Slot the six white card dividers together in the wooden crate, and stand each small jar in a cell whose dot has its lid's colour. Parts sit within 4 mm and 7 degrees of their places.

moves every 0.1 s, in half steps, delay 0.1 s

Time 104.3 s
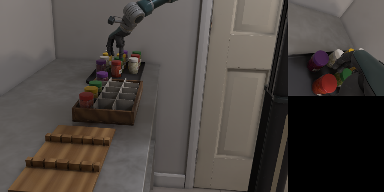C520 R474582602500600500436500577055t515511624i524582626m507581625r490541566l479539559e559500618

R503534505
R502542503
R503536501
R503522498
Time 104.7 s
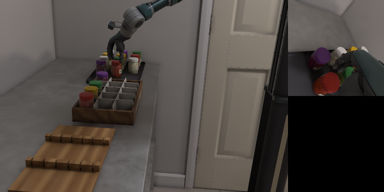C520 R474588603500600501436500577055t515511624i524582626m507581625r490541566l479539559e558503616

hold
hold
hold
Rt500505500i500496500m500495500
hold
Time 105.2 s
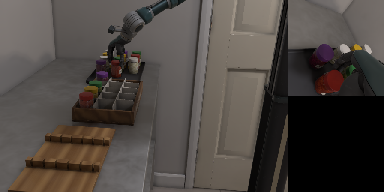C520 R474591603500600501436500577055t515511624i524582626m507581625r490541566l479539559e558504616

Rt500505500i500495500m500495500
Rt500504500i500494500m500495500
Rt500504500i500494500m500495500
Rt500504500i500494500m499500500
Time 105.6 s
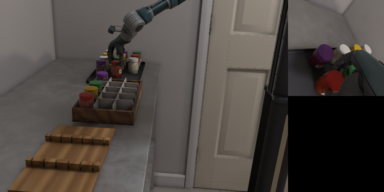C520 R474591603500600501436500577044t515517625i524576626m507576626r490541566l479539559e558504616

Rt500501500i500498500m500499500
Rt500506499i500496499m500496499r500500499l500500499
Rt501511498i499494498m500493498r500500497l500500497
hold
R501486497t501511498i499494499m500494498r500500497l501500497
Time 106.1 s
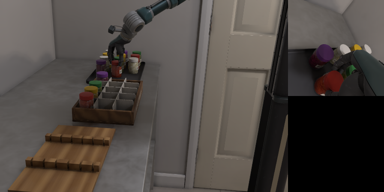C520 R474591603500600501436500577040t515518624i524572626m506574625r490541565l479539558e558504616

R501466497r500500497
R502436499t500512498l500500498
R503410498m500494499r500500497l500500498e512458521
R502404482t500514498i499493499m500493499l500500498e507460517
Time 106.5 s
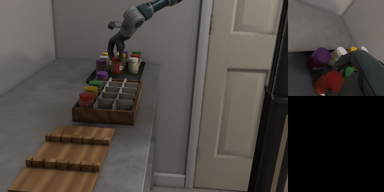C520 R474585603500600501436500577040t515518624i524572625m507573625r491540561l479539555e559501617

R502422453t501515497m500492498r499500497l500501498e493480504
R502450424t501516497i499492498l500501498e477500491
R500476403r500501498e464516479
R502492395l500501499e455526470
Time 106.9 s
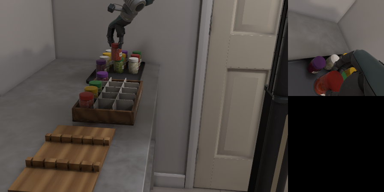C520 R474568592500600501436499577039t515518624i524572625m507573626r490540558l479540552e555497617

R504500391e454532464
R505500393r499501499l500501499e450530459
R503498394e450530454
R500496393e448530448
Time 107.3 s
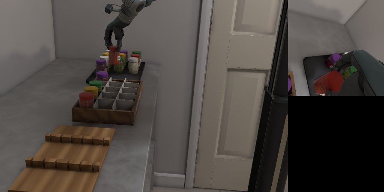C520 R474568572500600501436499577039t515518624i524572625m507573626r490541557l478541551e547503611

R502498392r500502499e449530443
R502498392498500501500e450528437
R503498394e452528433
R503496394e454526428
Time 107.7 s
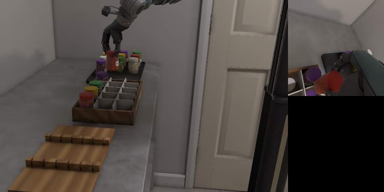C520 R474568549500600501436499577039t515518624i524572625m507573626r490543556l478542551e536509599

R504498391499500498500e455524422
R502498392e458522417
R503498394e462518415
R503498394e467514411
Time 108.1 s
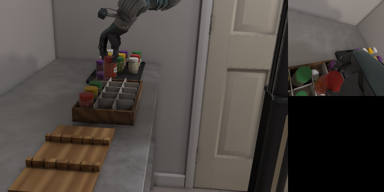C520 R474567524500600500436500577039t515518624i524572625m507573626r490543556l478542551e524516577

R505498393e472512408
R503498394e475510406
R504498396e479506405
R503496408e486502415
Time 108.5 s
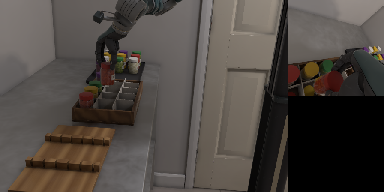C520 R474567504500600500436500577039t515518624i524572625m507573626r490543556l478542551e520517562

R503496430t502515498e492500435
R503498457e495498460
hold
hold
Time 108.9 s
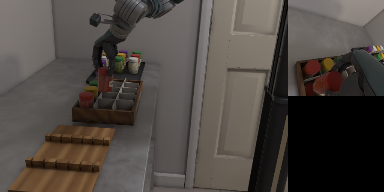C520 R474567488500600500436500577039t516518625i524572625m507573625r490543556l478542551e517518547

hold
R502498499
R501508502
R502524506
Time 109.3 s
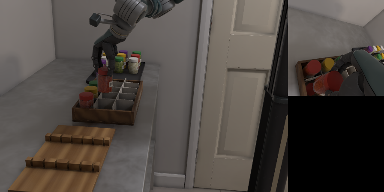C520 R474567488500600500436500577039t516518625i524572625m507573625r490543556l478542551e517518547

R500540507
R501550504
R501554502
R503556498
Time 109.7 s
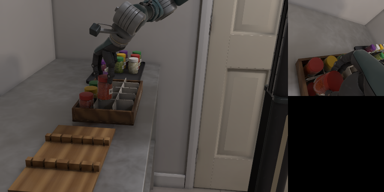C520 R473575490500600500436500577039t516518625i524572625m507573625r490543556l478542551e519521548

R503552498
R503544498e508508490
R502530499
R502518499
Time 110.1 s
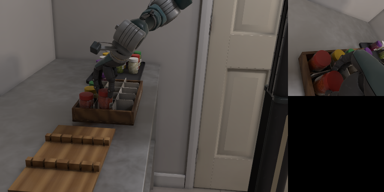C520 R474587490500600500436500577039t516518625i524572625m507573625r490543556l478542551e522524546

R502510499
R502506499t500516497i499493499m499492498
R502504499
hold
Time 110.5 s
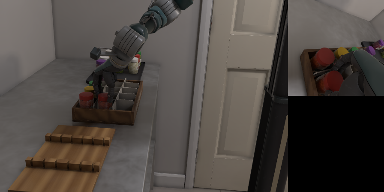C520 R474590490500600500436500577039t516518625i524572625m506573625r490543556l478542551e523525545

hold
Rt500512498i499494499m500494498
R503500501t500504500i500498500m500498500
Rt500499500i500501500m500501500
Rt500499500i500501500m500501500
Rt500499500i500502500m500502500
R502496499t500498500i500503500m500502500
R502476499t500495500i500507500m500506500r500499501l500499501
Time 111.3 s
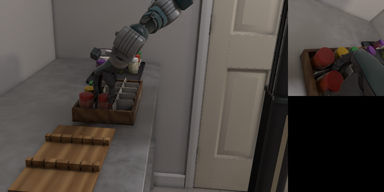C520 R474590490500600500436500577044t516516625i524574626m506575626r490543556l478542551e523525545

R501454504t500494500i500507500m500506500r500499502
R498444526t500497500r500498506l501498505
R494448552r500499504l501499504
R489468580r500499506l501498504e494480577
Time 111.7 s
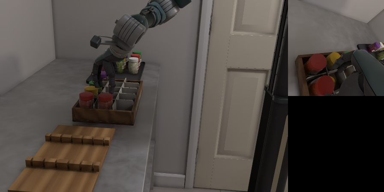C520 R473579495500600500436500577056t516511625i524582626m506581626r490541561l478540555e521522552

R486492597r500499505l501499503e503482587
R484502605t500501500r500499503e513486588
R486504604r500500502l500500502e521486585
R485504602e523484581
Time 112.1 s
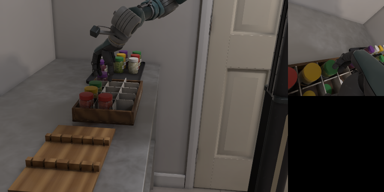C520 R470579514500600500436500577055t515511625i524582626m506581626r490540565l479539558e522519567

R485502602r500500501e525482577
R485502602l500501501e528480573
R486502604e530478569
R486502604e532478565
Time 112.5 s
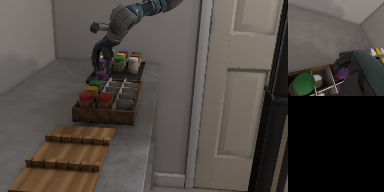C520 R466580537500600500436500577055t516512625i524582626m506581626r490540566l478539559e528516584

R485502602e531476561
R485502602e531476554
R485502602e531476549
R485502602e532478544
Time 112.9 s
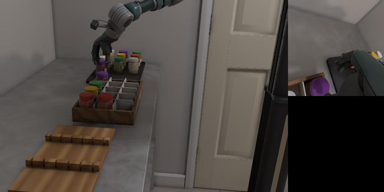C520 R463581563500600500436501577055t516512625i524582626m506581626r490540566l478539560e537509599

R485502602e530478540
R486502604e528480534
R486502604e526482531
R486502601e522482526
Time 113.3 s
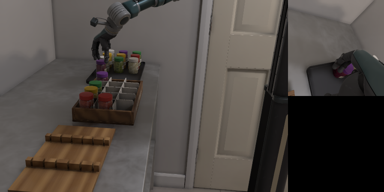C520 R460581583501600500436501577055t516512625i524582626m506581626r490540566l478539560e542506606

R487502595e518486519
R489500577e513490513
R494500555e507494507
R496498527
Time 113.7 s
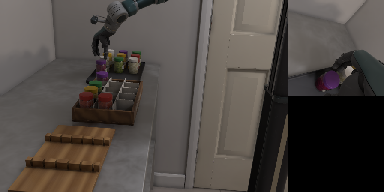C520 R457582603500600499436501577055t516512625i524582626m506581626r490540566l478539560e546502610

R500498507
hold
hold
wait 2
R502516499
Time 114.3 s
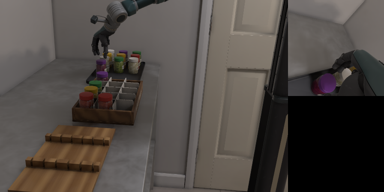C520 R456582604500600500436500577055t516512625i524582626m506581626r490540566l478539560e546502611

R500534500503500501500
R501542502
R502536499
R503522498
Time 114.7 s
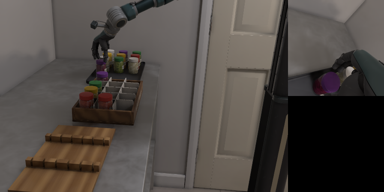C520 R456588605500600501436500577055t516512625i524582626m506581626r490540566l478539560e545505608

hold
hold
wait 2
Rt499502500i500497500m500497500
Rt499504500i500495500m500495500
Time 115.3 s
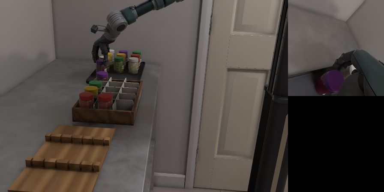C520 R456591605500600501436499577054t515512625i524581626m506581626r490540566l478539560e545507607

Rt500505500i500495500m500495500
Rt500504500i500495500m500494500
Rt500504500i500494500m500494500
Rt500505500i500494500m500500499
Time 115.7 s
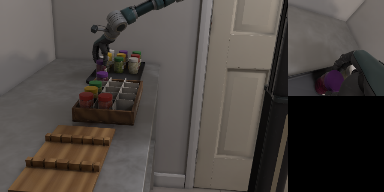C520 R456591605500600501436499577043t515517625i524575626m506575626r490540566l478539560e545507607

Rt500500499i500494500
Rt500504499i500498499m500496499
Rt501510498i499495498m500493499r500500498l501500498
Rt502517497i499494498m500491498r500500497
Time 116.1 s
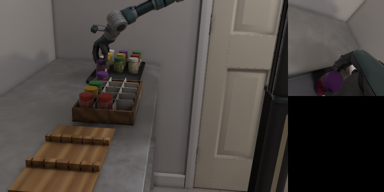C520 R456591605500600501436499577041t515516624i524572626m506573625r490540566l478539559e545507607

R502494499r500500497l501500497
R502474499i499493499r500500497
R502448499t501515498r500500497l500500498
R503420498r500500497l500500498e508464523
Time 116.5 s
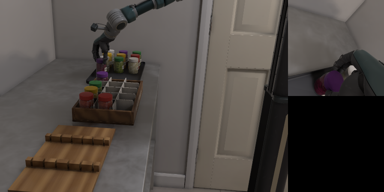C520 R456588604500600501436500577039t515518624i524572625m506573625r490540562l479539556e545506608

R506404494e508456526
R515412468r500501497l500501498
R526436442
R536464418r500501497l500501498
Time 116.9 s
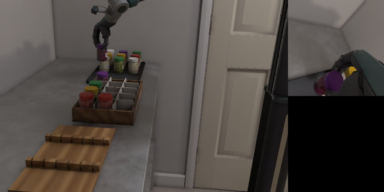C520 R459569599500600501436499577039t515518624i524572625m506573625r490541558l479540553e548498614

R540484405
R543498399
R544498400r499501499l500501499e484514484
R545498399e479514480
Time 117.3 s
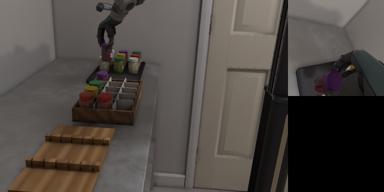C520 R467568578500600501436499577039t515518624i524572625m506573625r490542557l478541552e546500611

R544496400e476518475
R544500400497500499500e474524469
R542498404e473526467
R535498423e477522470
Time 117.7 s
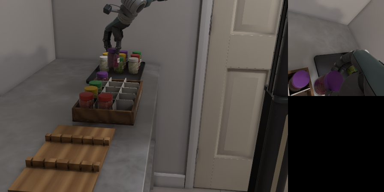C520 R476567557499600500436500577039t515518624i524572625m506573625r490542556l478542551e540505605

R525498447
R513498472
hold
hold
